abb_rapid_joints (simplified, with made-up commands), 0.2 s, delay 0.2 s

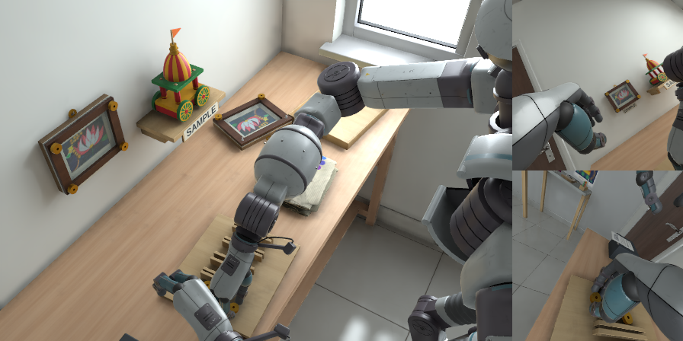R joints 90 5 -99 96 55 -46 20, 501 331 33, 0 -1 -100, 18 98 -1, 18, tips 21 38 154, 34 78 154, 9 75 155. L joints 122 113 -130 129 -81 -20 150, 534 472 247, 75 -15 -64, -63 13 -77, 24, tips 21 -35 153, 30 -80 155, 6 -80 155. Torso joints 489. Base. Camera 115 820 1112, 38 -60 -71, -85 -53 -1
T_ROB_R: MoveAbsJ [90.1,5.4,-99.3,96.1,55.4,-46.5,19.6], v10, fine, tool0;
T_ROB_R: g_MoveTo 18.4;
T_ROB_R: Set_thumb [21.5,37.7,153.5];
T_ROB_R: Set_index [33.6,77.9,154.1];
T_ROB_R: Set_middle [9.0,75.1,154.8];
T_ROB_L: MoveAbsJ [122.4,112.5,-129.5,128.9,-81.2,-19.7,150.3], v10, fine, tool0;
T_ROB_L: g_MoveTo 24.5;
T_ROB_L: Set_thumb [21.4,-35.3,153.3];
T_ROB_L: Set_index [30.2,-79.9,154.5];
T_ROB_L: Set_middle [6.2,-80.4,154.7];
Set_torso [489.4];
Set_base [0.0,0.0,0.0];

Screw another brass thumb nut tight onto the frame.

T_ROB_R: MoveAbsJ [91.2,5.5,-99.6,96.7,55.9,-46.5,20.3], v40, fine, tool0;
T_ROB_R: g_MoveTo 1.4;
T_ROB_R: Set_thumb [22.7,49.7,150.0];
T_ROB_R: Set_index [32.4,70.9,152.4];
T_ROB_R: Set_middle [9.1,69.5,151.5];
T_ROB_L: g_MoveTo 24.3;
T_ROB_L: Set_thumb [21.3,-34.9,153.3];
T_ROB_L: Set_middle [6.2,-80.5,154.8];
